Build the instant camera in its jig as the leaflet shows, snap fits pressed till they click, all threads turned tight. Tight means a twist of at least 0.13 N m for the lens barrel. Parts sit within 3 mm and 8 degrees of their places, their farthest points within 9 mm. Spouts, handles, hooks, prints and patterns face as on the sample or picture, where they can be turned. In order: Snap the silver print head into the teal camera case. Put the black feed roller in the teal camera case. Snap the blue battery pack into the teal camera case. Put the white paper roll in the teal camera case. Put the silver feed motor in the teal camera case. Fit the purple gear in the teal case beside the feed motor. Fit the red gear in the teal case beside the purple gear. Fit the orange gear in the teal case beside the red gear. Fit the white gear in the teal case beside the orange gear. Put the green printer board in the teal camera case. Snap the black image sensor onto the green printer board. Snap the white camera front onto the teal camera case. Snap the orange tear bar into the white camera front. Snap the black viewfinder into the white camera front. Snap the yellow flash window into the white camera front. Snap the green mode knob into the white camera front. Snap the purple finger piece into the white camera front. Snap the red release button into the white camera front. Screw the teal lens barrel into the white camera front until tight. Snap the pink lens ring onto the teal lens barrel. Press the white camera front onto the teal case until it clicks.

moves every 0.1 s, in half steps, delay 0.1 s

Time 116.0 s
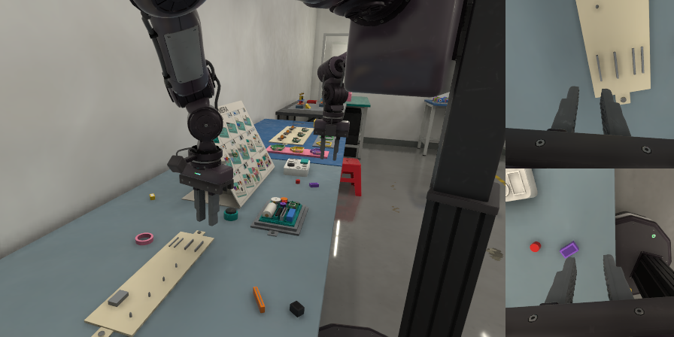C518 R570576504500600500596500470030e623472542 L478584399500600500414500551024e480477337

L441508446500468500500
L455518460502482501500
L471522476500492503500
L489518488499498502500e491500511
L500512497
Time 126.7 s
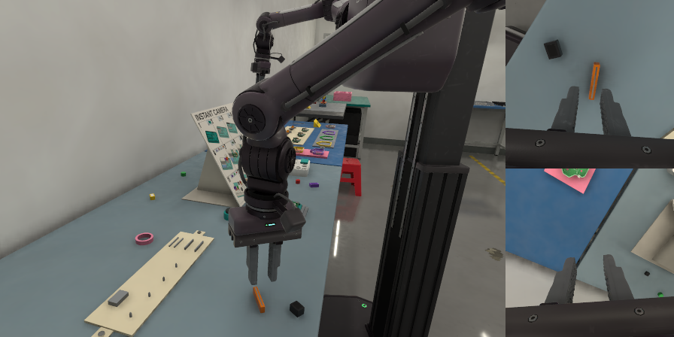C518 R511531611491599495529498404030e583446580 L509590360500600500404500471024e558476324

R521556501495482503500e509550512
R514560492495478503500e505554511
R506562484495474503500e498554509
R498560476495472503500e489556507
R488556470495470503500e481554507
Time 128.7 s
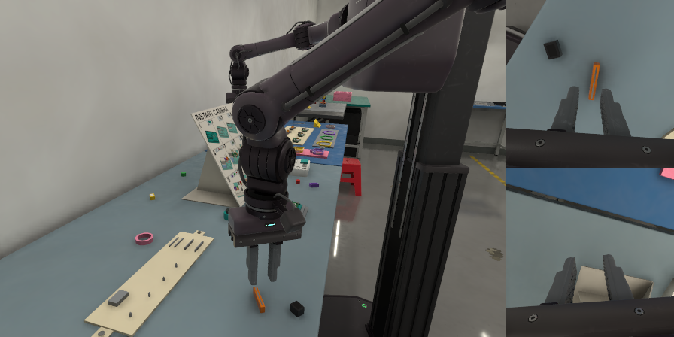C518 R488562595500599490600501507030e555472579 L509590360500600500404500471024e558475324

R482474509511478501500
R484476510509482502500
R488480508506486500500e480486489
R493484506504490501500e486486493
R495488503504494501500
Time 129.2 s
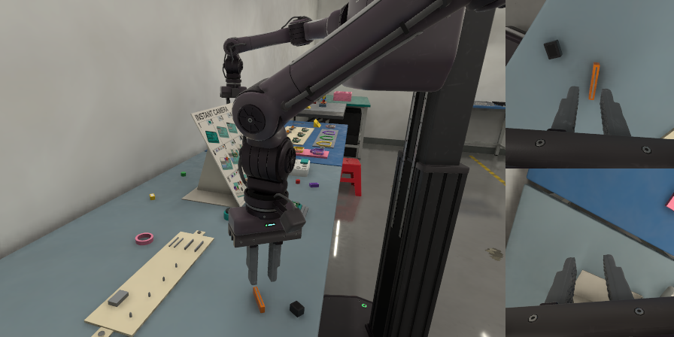C518 R482556598500600498596500527030e550468577 L509590360500600500404500471024e558475324

hold
hold
hold
R500510492500498500500
R496524485500496500500
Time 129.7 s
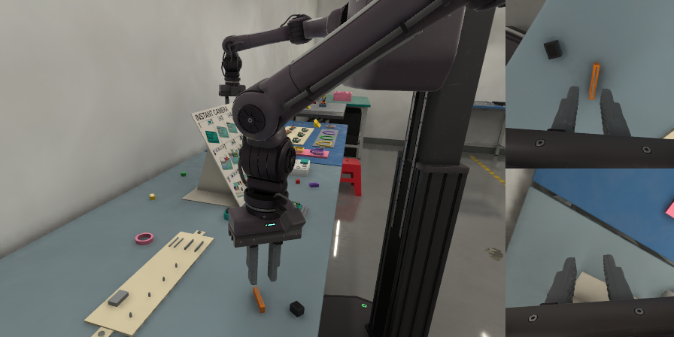C518 R481555599500600500596500529030e550467577 L509590360500600500404500471024e558475324

R491544473500488500500
R486558464500480500500
R483564453500470500500
R481562445500466500500
R477552438500464500500
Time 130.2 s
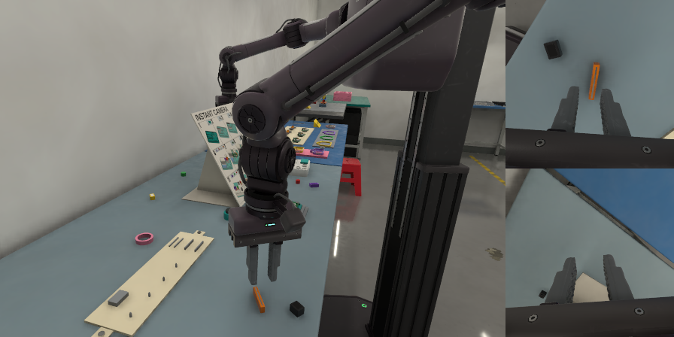C518 R477570589501600500588500547030e543473573 L509590360500600500404500471024e558475324

R475538432500464500500
R472524427501464502500
R470514421501462502500e466500474
R472504419500462500500
R471498417500462500500
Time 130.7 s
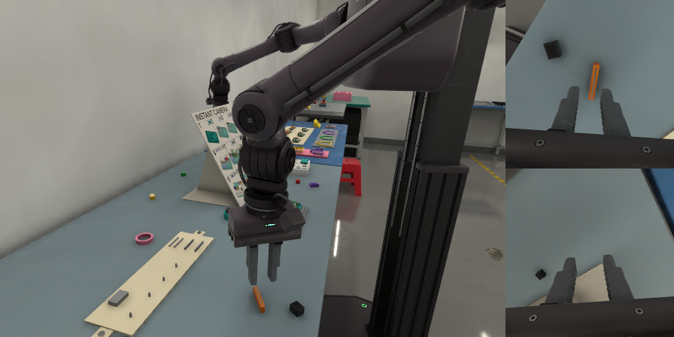C518 R470578572500600500569500572030e537475568 L509590360500600500404500471024e558475324

R476498419500464500500
R481500422500466500500
R491508436498472501500
R500520452498478501500
R505536472500484500500
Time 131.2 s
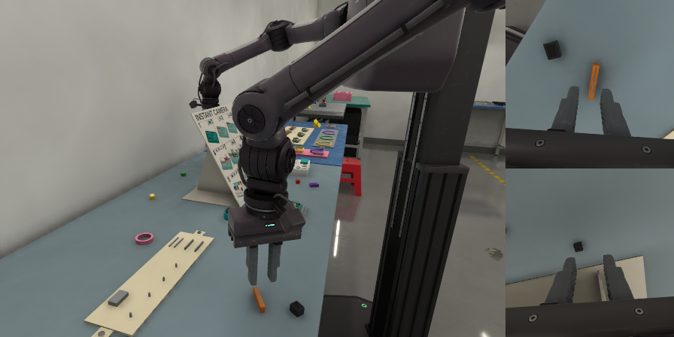C518 R464579550500600500542500591030e529475562 L509590359500600500404500471024e558475324

R505546486500490500500
R503540495
R501526498
R502512499
hold
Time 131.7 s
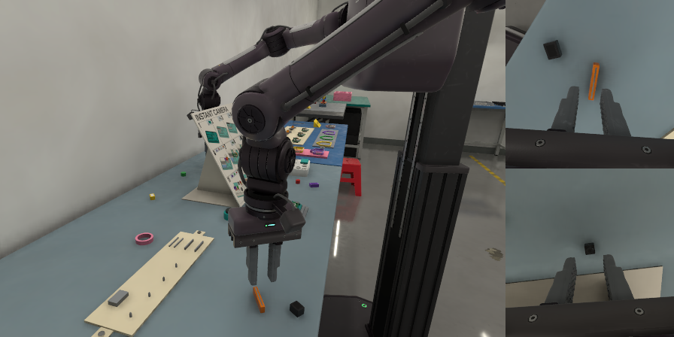C518 R464589546501600500534500594030e526480558 L509590359500600500404500471024e558475324

R502498501501498502500
hold
R502498501500500500500
hold
R502500499
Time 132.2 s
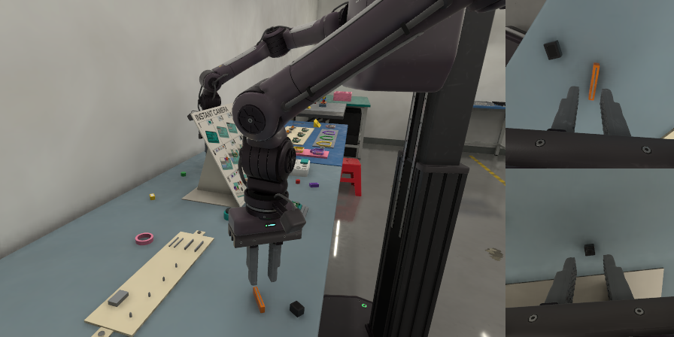C518 R464589546500600500533500594030e526480558 L509590359500600500404500471024e558475324

R502512499500498500500
R502526501500496500500
R502534501500494500500
R502538499
R504530499
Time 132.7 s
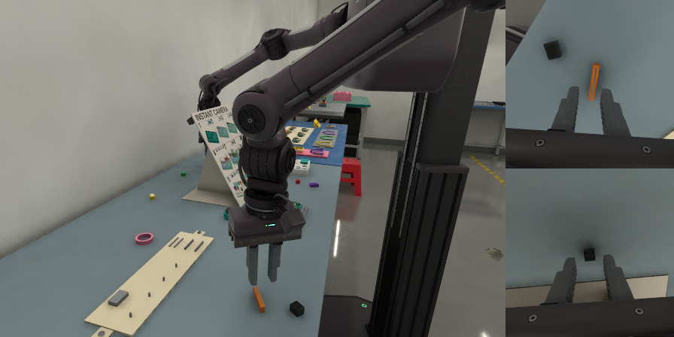C518 R464596546501600500530500595030e524484555 L509590359500600500404500471024e558475324

R504518499
R502506501
R502500501500498500500
R502498501500498500470
hold
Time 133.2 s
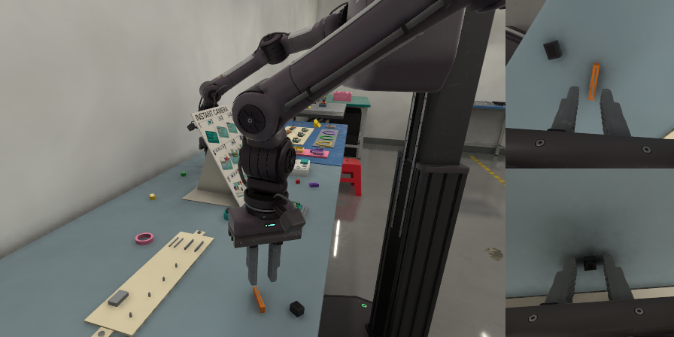C518 R464599546501600500530500595030e524486554 L509590359500600500404500471024e558475324

hold
hold
hold
hold
hold
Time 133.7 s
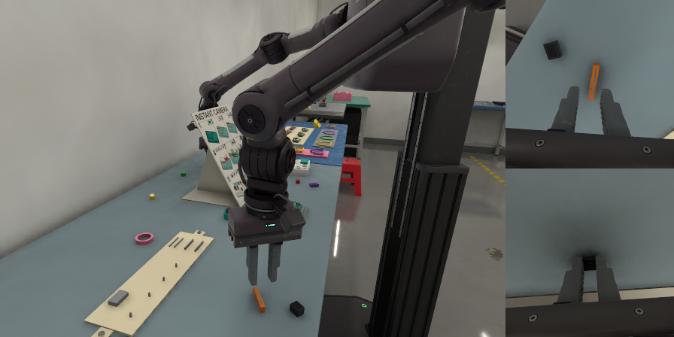C518 R464599546501600500530500596013e524486554 L509590359500600500404500471024e558475324

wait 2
R502486499
R502468499
R502442501
R504422501e508454521
R502404501e508446521
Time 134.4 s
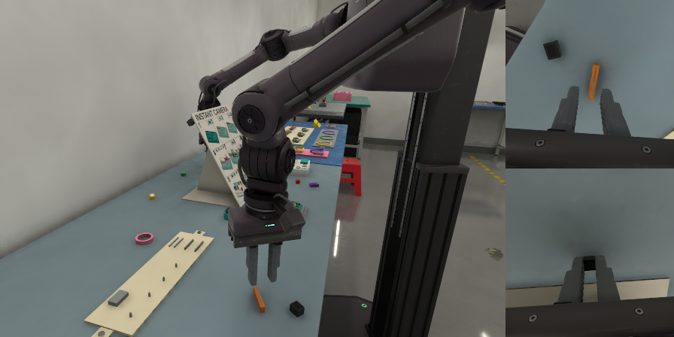C518 R464590546500600500530500596013e526478558 L509590359500600500404500471024e558475324

R502394501e516448521
R502388499e515448517
R502388499
R502388499
R502390499e509444502
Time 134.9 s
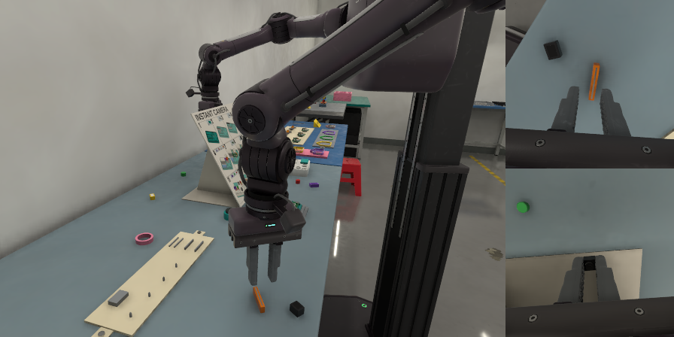C518 R464564546500600500530500596013e531466564 L509590359500600500404500471024e558475324

R502394499e504432493
R504398499e506436490
R507412494e505444488
R509428489e508452490
R517442479500502500500e508458492
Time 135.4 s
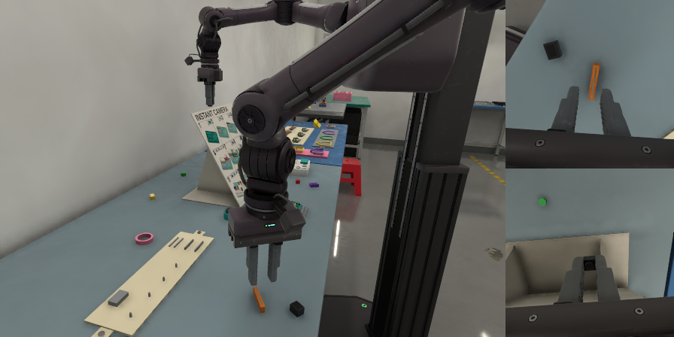C518 R464534545500600500530500596013e535447563 L509590359500600500404500471024e558475324

R525452468e511464493
R532462458e513466494
R540474450e511472495
R547484437
R553494430
